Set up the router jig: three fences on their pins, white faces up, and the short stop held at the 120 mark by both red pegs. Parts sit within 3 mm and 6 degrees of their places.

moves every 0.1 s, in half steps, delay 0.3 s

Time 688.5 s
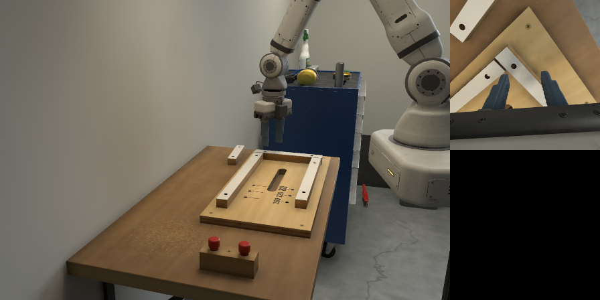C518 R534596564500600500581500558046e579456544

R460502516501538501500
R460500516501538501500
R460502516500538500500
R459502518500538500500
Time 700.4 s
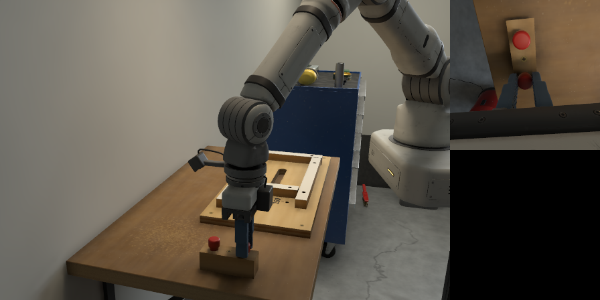C518 R509602417500600500530500595020e565485466

R501476501
R501450504
R507428516
R515426533
R529450567
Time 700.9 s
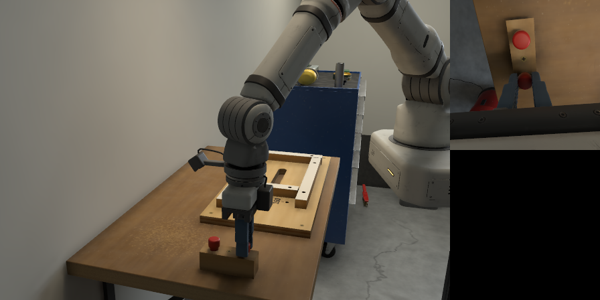C518 R509601417500600500530500595019e565484466

R540480593
R545498607
R544502608
R544502608
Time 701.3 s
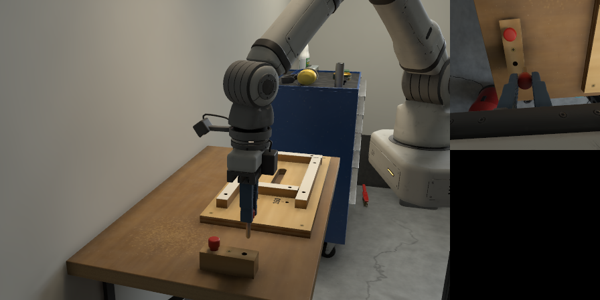C518 R512587424500600500530501595019e570473473

R545504607
R545502607
R545502607
R545502607
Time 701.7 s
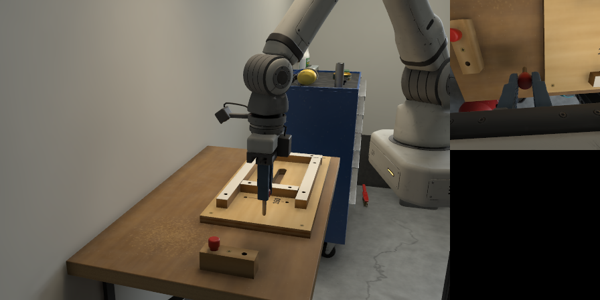C518 R521587447500600499530501595019e576462485

R545502607
R542502601
R538502591
R531502573
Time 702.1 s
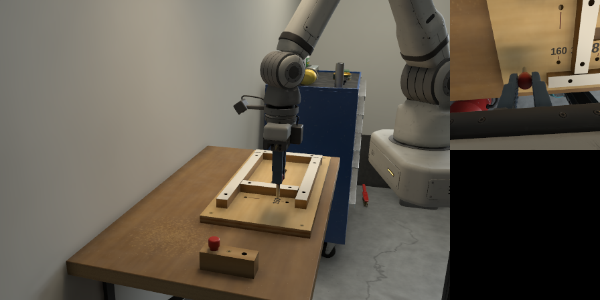C518 R529588466500600499530501595019e581455496

R522502554
R512500530
hold
hold
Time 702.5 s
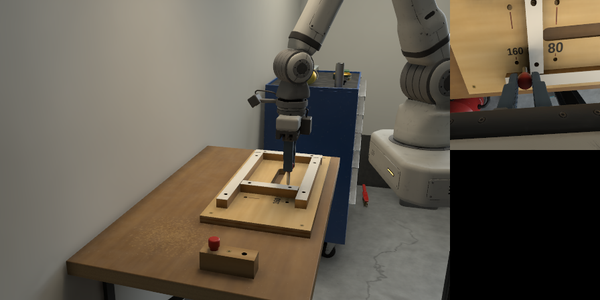C518 R537588487500600499530501595019e586451506

hold
R499508499
R499514499
R497516500
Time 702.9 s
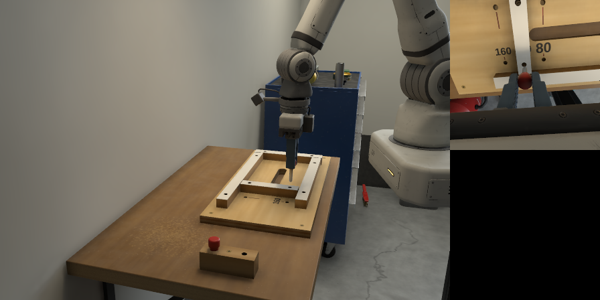C518 R540588492500600500530500595019e587450508

R499516501
R500516500
R501520499
R500522500
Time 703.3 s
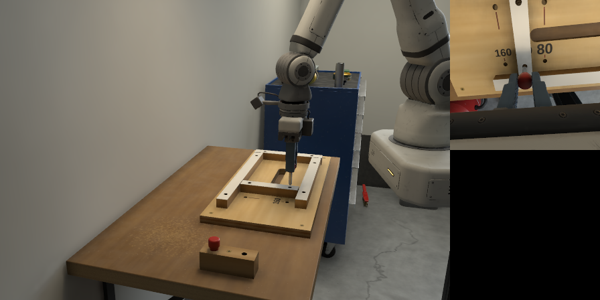C518 R539590492500600500530500595019e585451507

R501522501
R501520501
R500520500
R500522500
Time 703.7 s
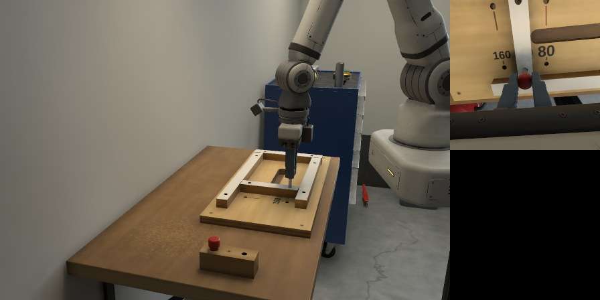C518 R539594492500600500530500595019e581453506

R500522500
hold
R500504500
hold
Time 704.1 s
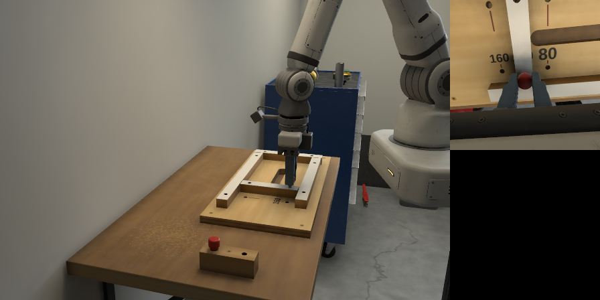C518 R539599492500600500530500595019e577455504

hold
R500504500500500500523
hold
hold
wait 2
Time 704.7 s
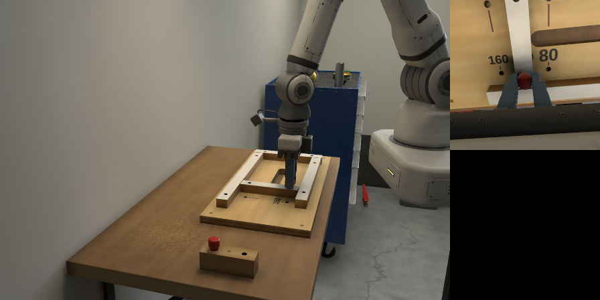C518 R539600492500600500530500595019e576456504

hold
R500488500
R500466500
R492448486
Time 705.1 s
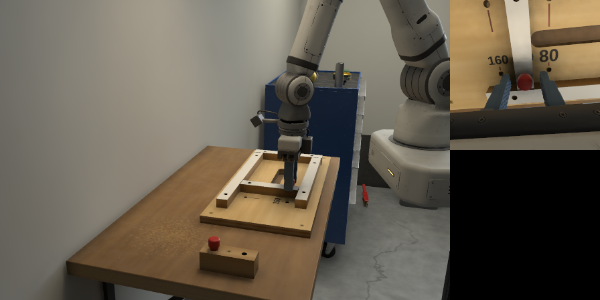C518 R539601492500600500530500595042e576456504

R477444461
R460458436
R446480416
R441496407
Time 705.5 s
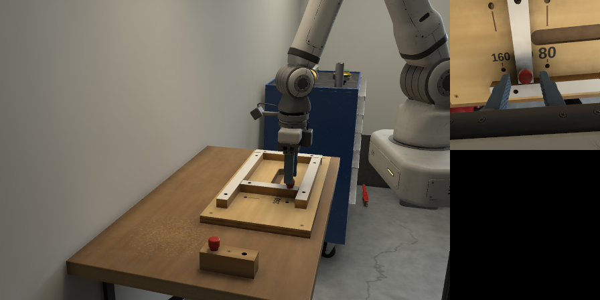C518 R539595491500600500530500595042e580453505

R438502404
R439500403
R439500403
R439502403
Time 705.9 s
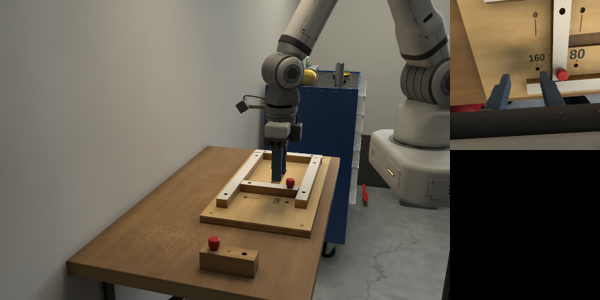C518 R529589475500600500530500595042e579455499

R438502404
R438500404
R439500403
R441502407
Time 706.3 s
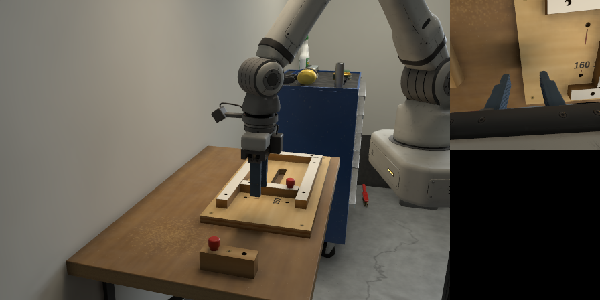C518 R516590455500600500530500595042e572464488

R445502414
R453500429
R464500443
R478500463
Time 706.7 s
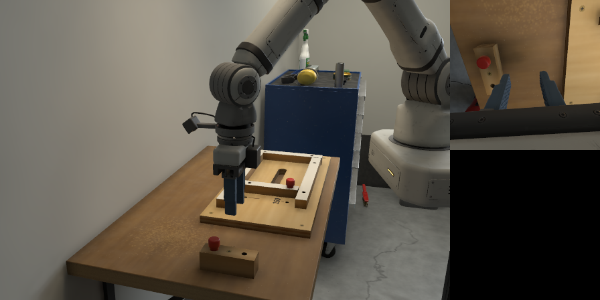C518 R504590435500600500530500595042e565475477

R490500484
hold
hold
R500500500
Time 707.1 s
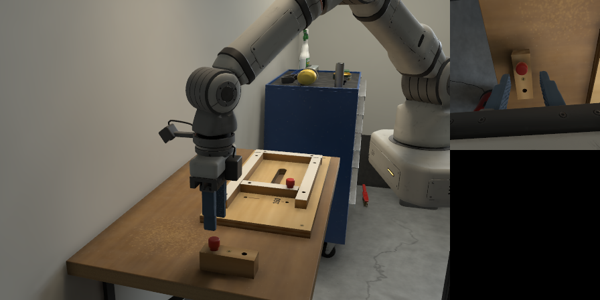C518 R496591422500600500530500595042e561485471

R500502500
R500514500
R500528497
R500540497
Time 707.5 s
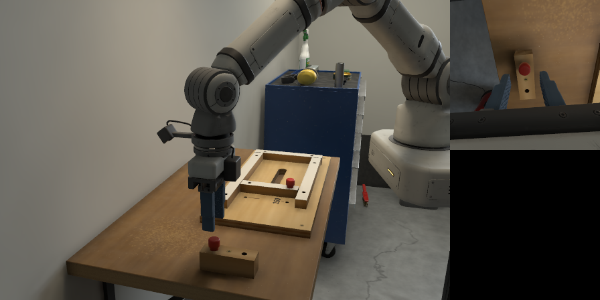C518 R496591422500600500530500595042e561485471

R499542499
R501538501
R500528500
hold
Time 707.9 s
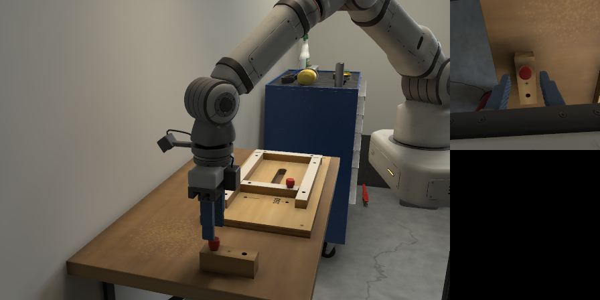C518 R496596421500600500530500595042e559488470

R500504500
hold
R500500500500500500460
R500500500500500500460
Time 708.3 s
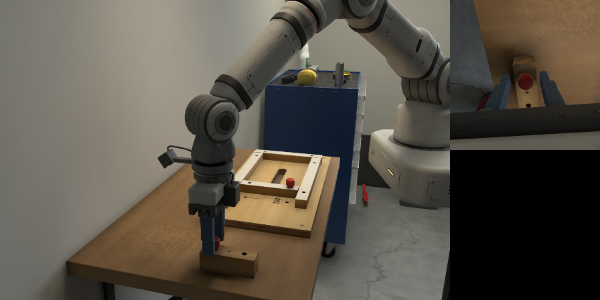C518 R496602422500600500530500595042e558491469

R500500500500500500460
R500498500500500500467
hold
hold
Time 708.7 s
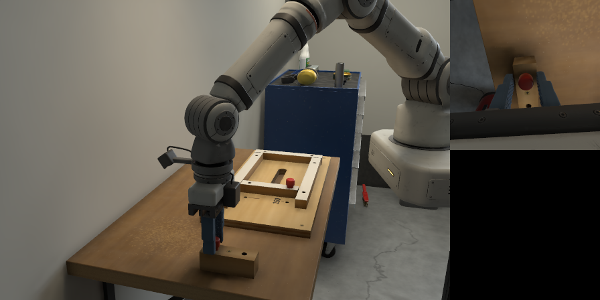C518 R496602422500600500530500595029e558491469

hold
hold
R500476500
R503452503
R507430516
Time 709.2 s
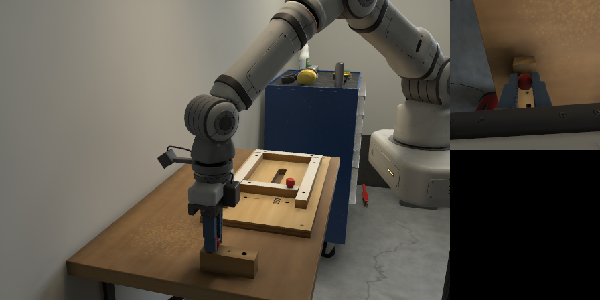C518 R495602422500600500530500595019e558491469

R511426534
R519448571
R525478598
R529498611
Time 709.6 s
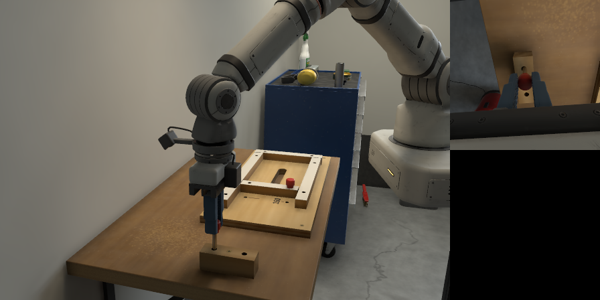C518 R496592423500600500530501595019e560486471

R529502614
R531502612
R531502612
R529502611
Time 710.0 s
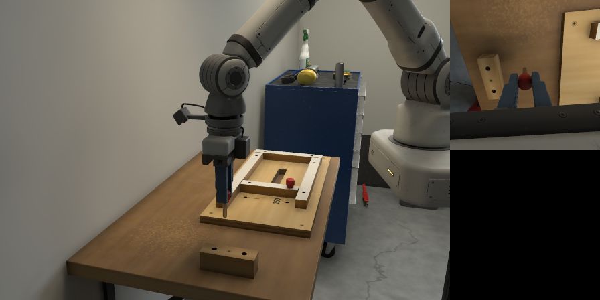C518 R500587440500600499530501595019e565473481

R528502612
R529502614
R529502611
R530502605
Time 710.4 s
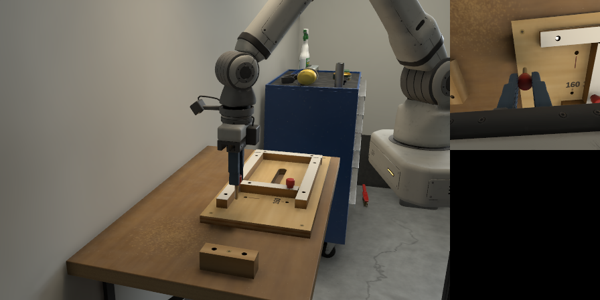C518 R506587464500600499530501595019e568464493

R525502595501500499500
R522500577
R515500555
R507500530
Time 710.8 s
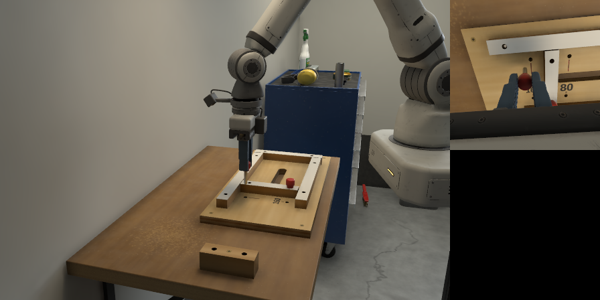C518 R513588489500600500530501595019e572459505

hold
R501500501
hold
R500500500
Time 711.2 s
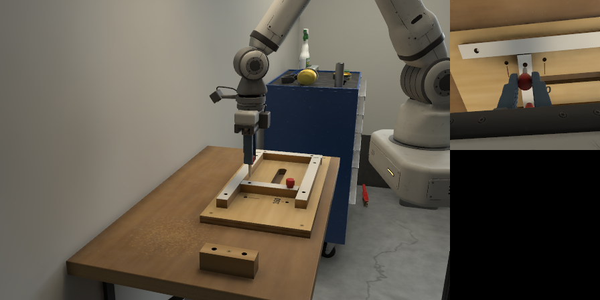C518 R515588499500600500530500595019e574457511

R499508499
R499516499
R500518500
R500516500
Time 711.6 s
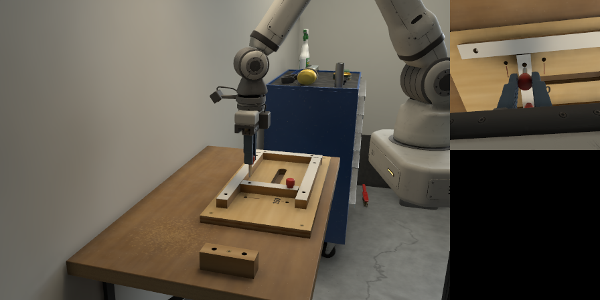C518 R515588499500600500530500595019e574457511

R500518500
R500520500
R500520500
R500520500
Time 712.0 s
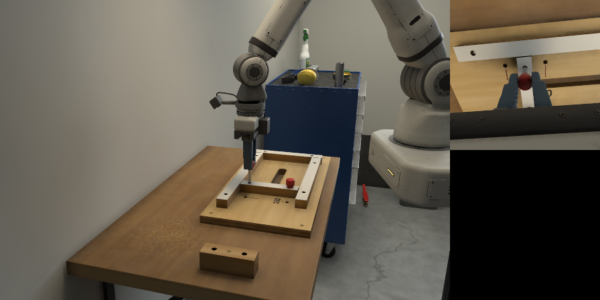C518 R515592499500600500530500595019e571458510

R500522500
R500522500
R500522500
R500520500
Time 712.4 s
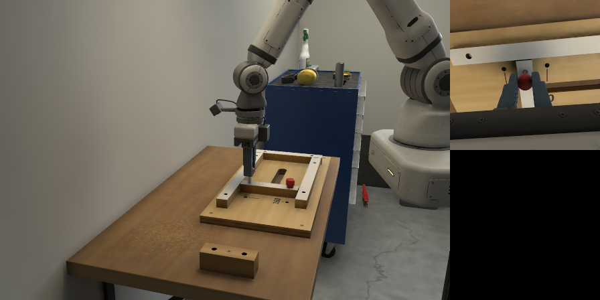C518 R515596499500600500530500595019e568461510

R500514500
hold
hold
R500504500500500500523
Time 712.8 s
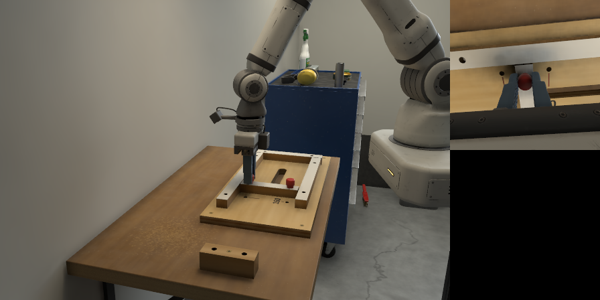C518 R515600499500600500530500595019e565463509

hold
hold
hold
hold
hold
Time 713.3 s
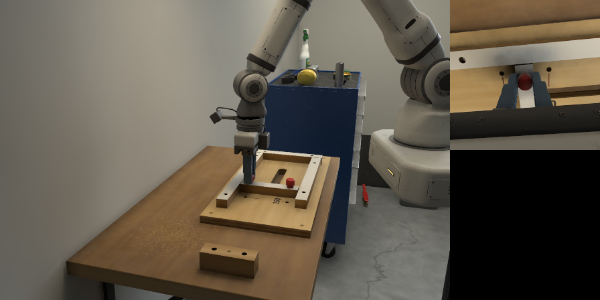C518 R515601499500600500530500595025e565463509

R500488500500500500503
R500468500
R504446501500500500515
R514428503
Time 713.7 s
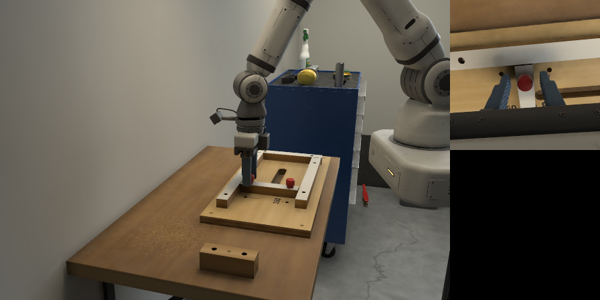C518 R515601499500600500530500595042e565463509

R531420506500500500531
R554420509
R575428514500500500540
R587440515499500499532
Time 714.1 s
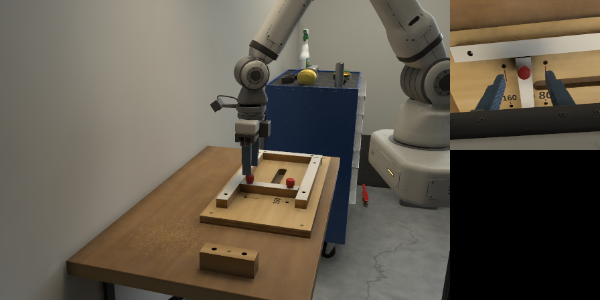C518 R516593500500600500530500595058e572458510

R589454517
R585462515
R571470512
R556476509
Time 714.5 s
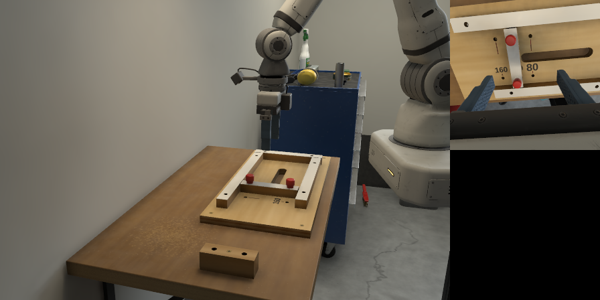C518 R530576502500600500530500595096e591447514

R537486506501500499500
R517494503
hold
hold
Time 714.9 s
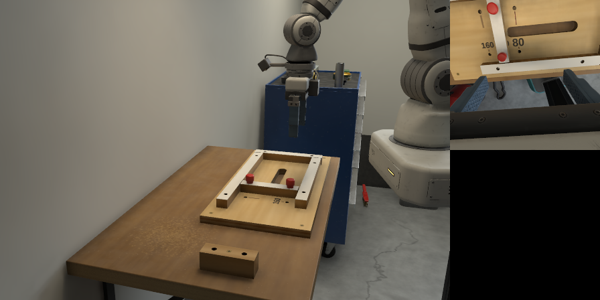C518 R545569505500600499530501595110e608442517

hold
hold
hold
hold
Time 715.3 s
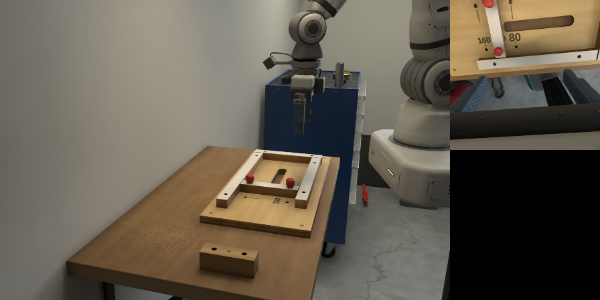C518 R547569505501600500530500595110e610442517

hold
hold
hold
hold
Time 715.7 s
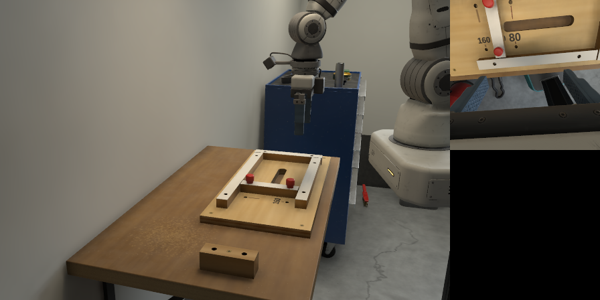C518 R547569505501600500530500595110e610442517

hold
hold
hold
hold
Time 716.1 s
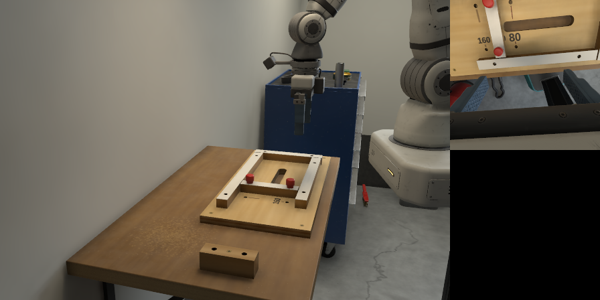C518 R547569505501600500530500595110e610442517

done
